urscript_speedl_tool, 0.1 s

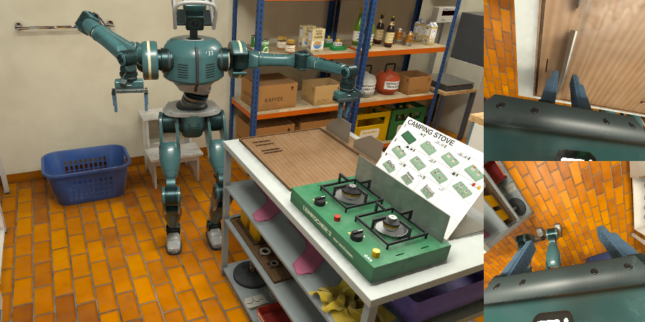R -430 626 1679, 0 100 0, -98 0 -22, 110. L 508 704 1910, 0 100 0, -92 0 -40, 22. Base. Camera 1662, 2 45 89, 100 -4 0

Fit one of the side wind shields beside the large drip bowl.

speedl(in_tool([0.000, 0.000, 0.000, 0.00, 0.00, 0.00]), a=5) # right
rq_move(0) # right
speedl(in_tool([-0.001, 0.001, 0.072, 0.00, 0.00, 0.00]), a=5) # left
rq_move(204) # left
set_base([0.000, 0.000, 0.00])
